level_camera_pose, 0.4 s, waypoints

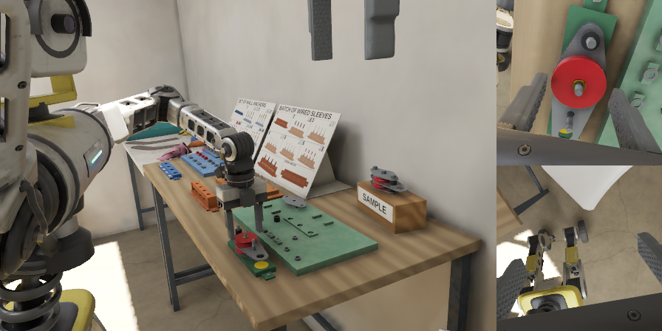R 89 -2 362, 0 100 0, 18 0 -98, 110. L -42 402 850, 0 100 1, 92 0 40, 62. Base. Camera 1308, -2 27 96, 100 9 0
R522500341500600500518500402110 L490600462500600501592500540062 B500500500

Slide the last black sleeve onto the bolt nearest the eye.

L494595470500600501581500558026
